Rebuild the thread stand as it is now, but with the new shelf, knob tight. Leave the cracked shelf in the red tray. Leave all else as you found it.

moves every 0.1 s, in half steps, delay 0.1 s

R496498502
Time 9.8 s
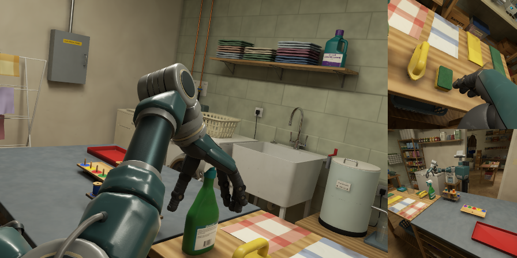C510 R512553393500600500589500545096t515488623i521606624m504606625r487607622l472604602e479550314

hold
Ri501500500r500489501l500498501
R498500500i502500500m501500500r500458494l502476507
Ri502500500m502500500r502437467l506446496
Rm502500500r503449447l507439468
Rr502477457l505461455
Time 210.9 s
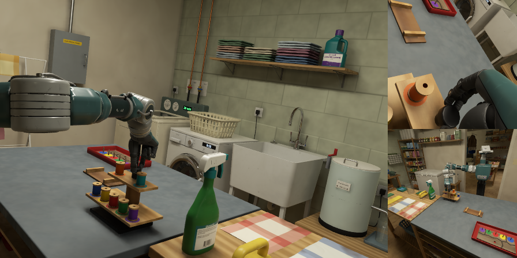C510 R467571497500600500522500597026t513527624i524567625m506568625r490541558l478541553e433519397

R496500500498590498500e506510510
R496500500498596498500
R496500500498602498500t503512497r499502499
R496498500500608498500
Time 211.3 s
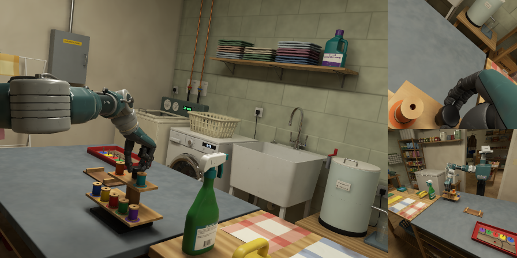C510 R467571497500600500569501572026t514527624i524568625m506568625r490542556l478542551e433519398

R496498500500614498500
R498498500498618498500e519468606
R498498500498618500500
R498498500498618500500e509482612
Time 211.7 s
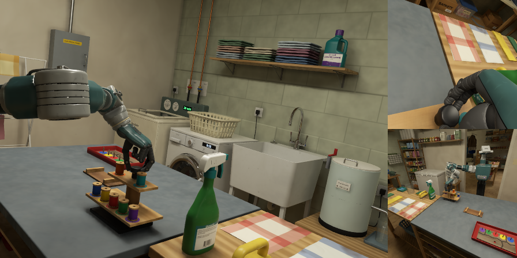C510 R467571497500600501600500495026t515527624i524568625m506568625r489543556l478542551e437514414

R498498498498618500500e503488606
R496498498496618500500e493478602
R496498498498604498500e486472586
R496496498498562498500
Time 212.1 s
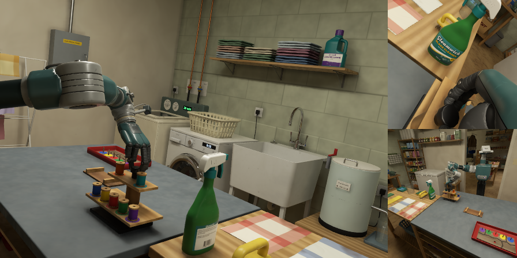C510 R466571497500600500572501431026t515526624i524568625m507567625r489543556l478542551e438510435

hold
R496498498500502500500
hold
Rt500512497i500495499m499495498
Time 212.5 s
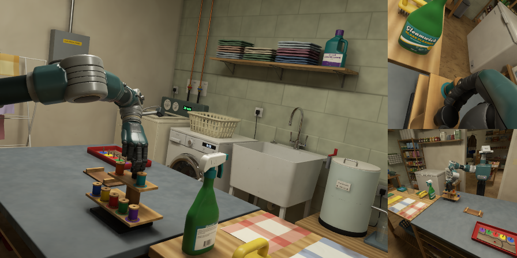C510 R466571497500600499542499409027t516526624i524567625m507567625r489543556l478542551e436507442

R498496498500496500500t500505499i500498499m500498499
R498496498500492500500t500499500i499500500m501500500
R498492498500462500500t500499500i499501500m500501500
R496488500500422500500t500499500i500502500m500502500e500486446
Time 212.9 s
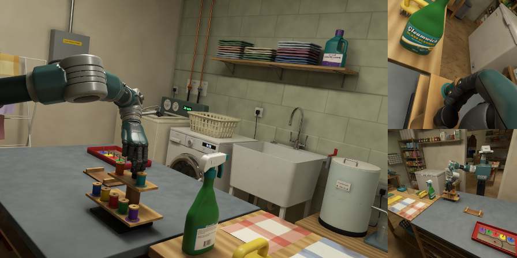C510 R466571497500600499545500411029t516524625i524568625m507567625r489543556l478542551e436507441

R496488500500392500500t500499500i500503500m500503500e498484420
R496494500500384500500t500496500i500504500m500504500e498496404
R496498500500384500500i500504500m500504500r500499502l500499501
R496500502500384500500t499498500r500498504l500499504
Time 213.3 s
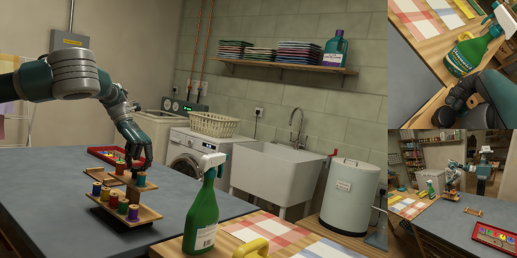C510 R467569497500600499593500463035t516522625i523572625m507571625r489543556l478542551e436505427

R496500502502382500500r501497505l501497504e489536390
R496498500502384500500r500499506l501499505
R496498500502390500500r500500504
R496498500500396500500r500501503l500500503
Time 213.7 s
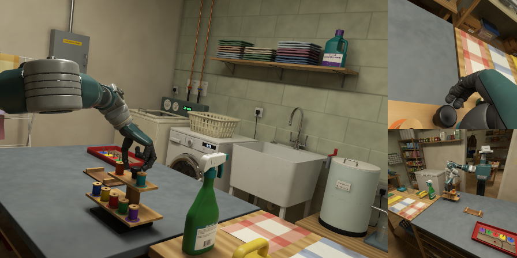C510 R466569497500600499591500542038t515520625i524573625m507573625r490541562l478539556e434511406

R498500500500402500500r500500502
R500498500502408502500r500500502l500500502e492518472
R500498500502414502500e500520490
R500496500502414500500r500499501l501500501
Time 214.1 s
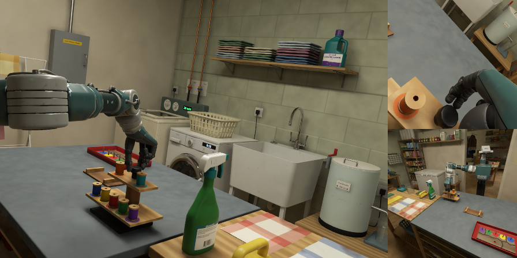C510 R466570497500600499545501589038t515521625i524574625m507573625r490541565l478539559e432518396

R498500500500412500500r500499501e514536520
R498498500500408500500
R498500500500400500500
R498498500500390500500
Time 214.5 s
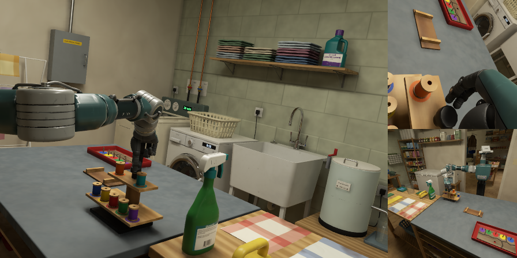C510 R467570497500600499485501599038t515521625i524574625m507573625r490540566l479539559e435523400

R496498500500384500500
R496498500500382500500
R496498500500382500500e517498624
R496500500498386500500
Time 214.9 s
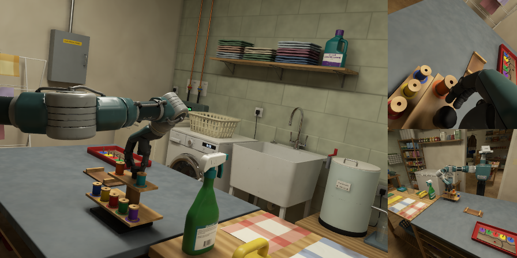C510 R467570497500600500419500559038t515521625i524574625m507573625r490540566l479539559e440525418

R496502500498402500500
R496506498498418500500e494498584
R498508496498428498500e492486570
R498504498498448498500e490474554
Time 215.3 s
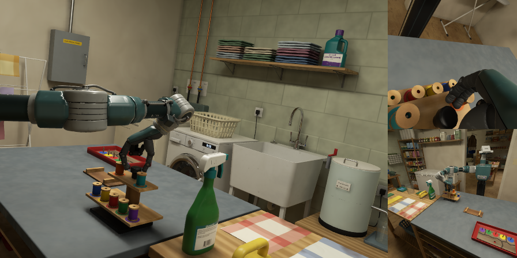C510 R466571497499600500400499503038t515521625i524574625m507573625r490540566l479539559e440524438

R498502500498474498500
hold
hold
hold
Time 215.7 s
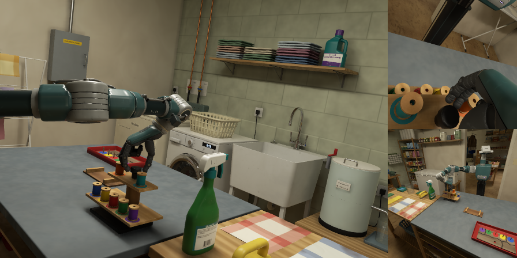C510 R467571497500600500402500480038t515521625i524574625m507573625r490540566l479539559e439521444

R496498500500504500500t500504500i500497500m500497500
R494498500500514500500t500509500i500491500m500491500
R494498498500552500500t500502500i500499500m500499500
R496500498500590498500t500506499i500498500m500498499r500500499l500500499e508504422
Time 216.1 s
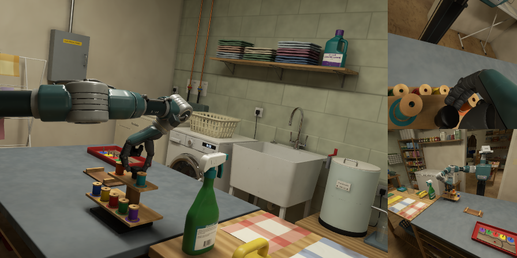C510 R467571497500600499401500487029t515525625i524568625m507568626r490540566l479539559e439521443

R496500498502612498500t501511497i499498499m500497498r500500497l500500497
R496498498502616500500t502513497i499495499m499495498l501500497e495498382
R494498500502618500500m499494498r500500497
R494498500502618500500t502511497i500494499m500493498r500500497l501501498
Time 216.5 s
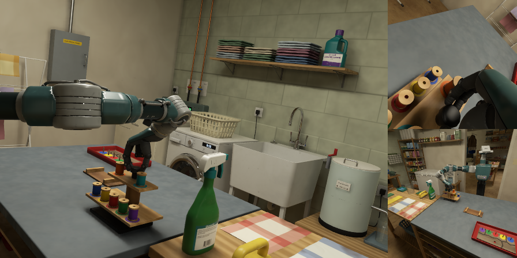C510 R467572497500600499419501558027t514527624i523569625m506569625r490540563l479539557e440521424

R494498500502616500500l500500498e475498394
R496498502502612500500r500500497l500500498
R496498502502604500500r500500497l500500498
R496498502502594498500
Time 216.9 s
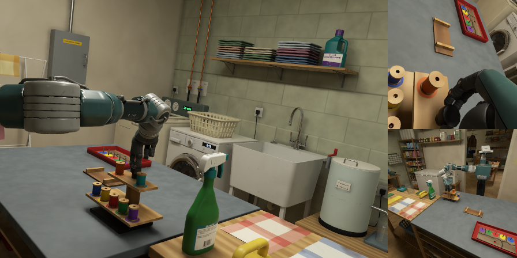C510 R467572497500600499484501599027t514527624i524567625m507569625r490540560l479539554e436520404

R496498502502588498500t503512498r500501498l500501498e484490466
R496498502502586500500
R496498500500586500500e498502494
R496498500500590500500t503512497r500501499l500501499e506512510
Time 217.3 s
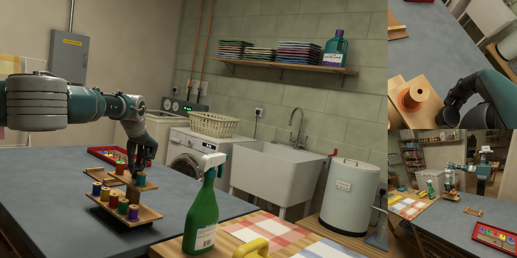C510 R467571497500600500543500590027t514527624i524568625m507569625r490541558l478541552e432518396

R496498500500596500500
R496498500500602500500
R496498502498610500500m499493498r499501499
R498498500498616500500
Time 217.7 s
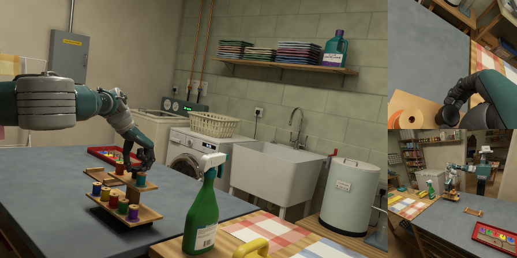C510 R466571497500600500590500544026t515527624i524568625m507569625r490541557l478541551e434518401

R498498500498618498500e519466604
R498496498498618498500
R498496498498618500500
R498498498500618500500e503492604
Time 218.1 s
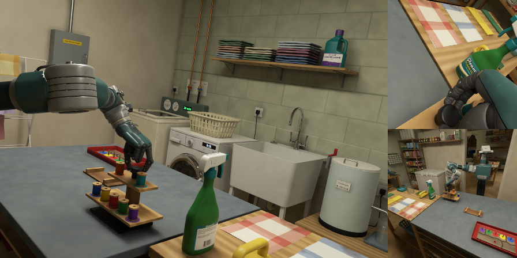C510 R466571497500600500597500475026t515527624i524568625m506568625r490542556l478541551e438512420

R498498498500616500500e493478600
R496496498498602500500e486472586
R496496498498562500500
R496496498500524500500
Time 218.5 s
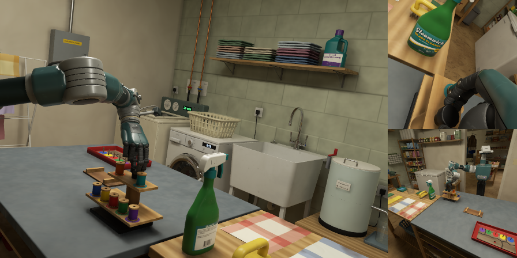C510 R466572498500600500545500411026t516526624i524568625m506568625r490542556l478541551e437508439

hold
Rt500512497r500501499
Rt499511497i499496499m500496499
R496496498500496498500t500505499i499498500m500498500
R496494498500492498500t501500500i500501500m500501500r500499500e498492500
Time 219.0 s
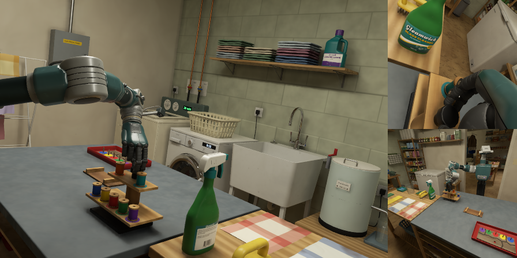C510 R466571497500600500541500409027t516526624i524567625m506567625r490543556l478541551e437508441

R496492498500462500500t500499500i500501500e498486478
R498488500500420500500t500499500i500502500m500502500e500484446
R498490500500390500500t499498500i500503500m500503500e502492418
R496494500500384500500t499496500i500504500m500504500e500502404
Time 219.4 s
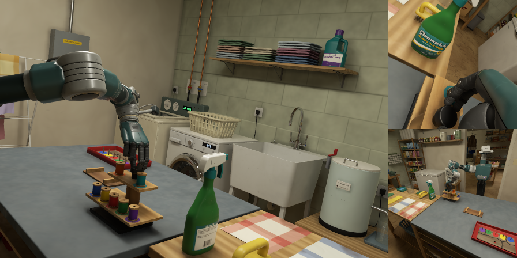C510 R466571497500600500555500417029t517524625i524569625m506568625r490542556l478541551e436506436

R496498500500384500500
R496500502500384500500i500502500m500502500r500499504l500499503
R496500502502382500500e489536390
R496498502502382500500m500501500r500499507l501497504
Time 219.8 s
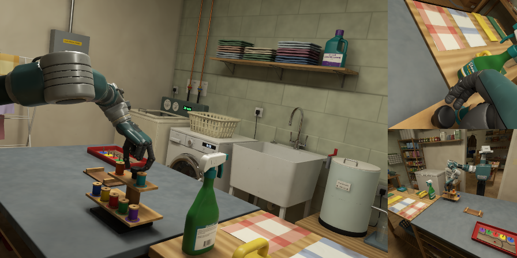C510 R467570497500600499600500492037t516520625i524573625m506572625r490541557l478541552e436508416

R496498500502388500500l501499504
R496498500502396500500t499500500r500500504l501499504
R498500500502404500500r500500502e488528454
R498498500502410500500r500500502l500500502
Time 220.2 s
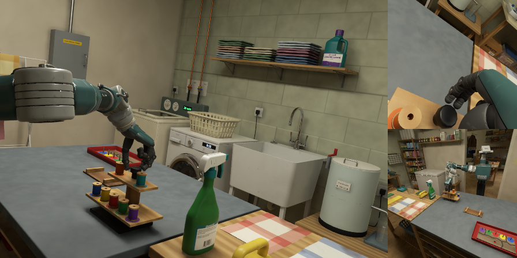C510 R466570497500600499582501557038t516520625i524573626m506573625r490540563l479539557e433516399

R498498500502414500500
R498498500500412500500e508532506
R500498500500410500500
R498500500500406500500
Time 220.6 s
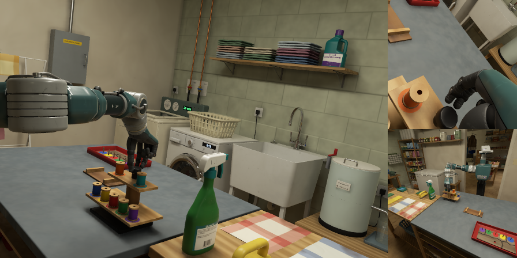C510 R466570497500600500533500595038t515520625i524573626m506573625r490540566l478539559e433520396

R498498500502398500500
R496498500500392500500
R496498500500386500500e527500600
R496498500500384500500
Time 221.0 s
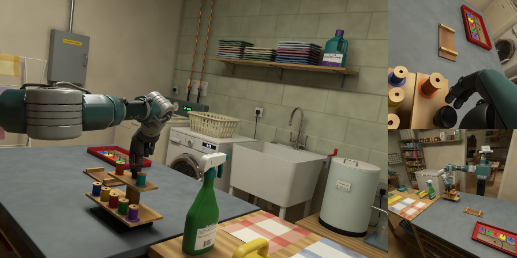C510 R467570497500600499458500591038t515520625i524573626m506573625r490540566l478539559e437523407

R496498500500382500500
R496500500500384500500e507498624
R496504500498390498500
R498508498498398498500e493494602
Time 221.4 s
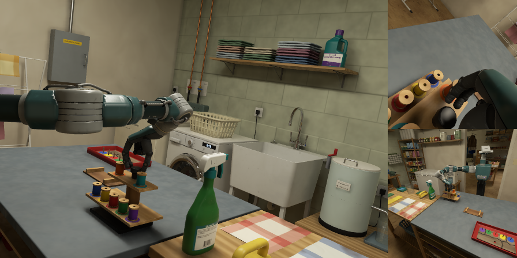C510 R467570497499600501405499532038t515520625i524573626m506573625r490540566l478539559e440523430

R496510498498424498500e492494572
R498504496498462498500e494490538
hold
hold
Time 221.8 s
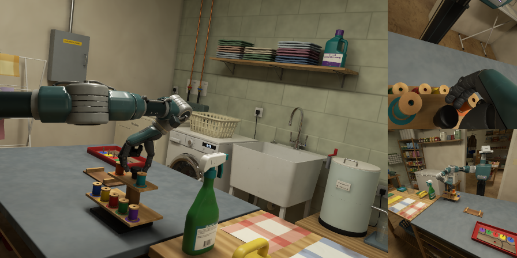C510 R466572497500600501402500481038t515520625i524573626m506573625r490540566l478539559e439521443

R496498500
R496498502t500504500i500496500m500497500
R496498502498504498500t500510500i500491500m500492500
R496498502498516498500t500503500i500498500m500499500
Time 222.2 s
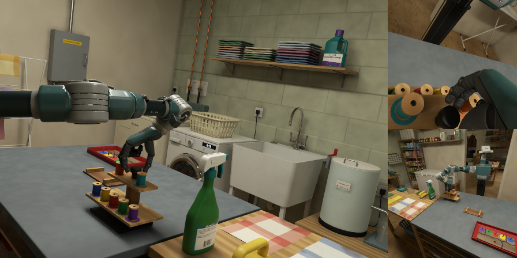C510 R467572497500600500402500480037t515521625i524572626m506573625r490540566l478539559e439521443

R496498500500554498500t501507498i499497499m500497499r500500499l501500499
R496498500500592500500t501511497i499496498m500496498r500500497l501500497
R496498498502612500500t501513497i499494499m500495499e503502394
R496498498502616500500i499494499m500495499r500500497l501500497
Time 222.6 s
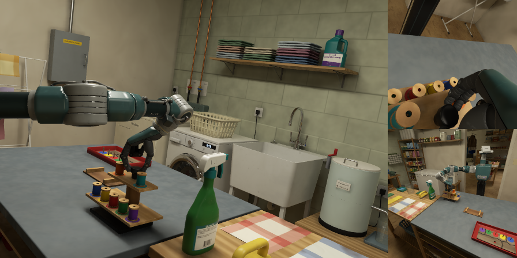C510 R467572498501600499400501504028t515525624i524568625m506569625r490540565l479539559e440522436

R494498500502618498500r500500497l501501498e487498378
R494498500502618500500t503512497i499493498m500494498l501501498
R494498500502616500500t504512497r500500497l500500498e475496396
R494500500502612500500
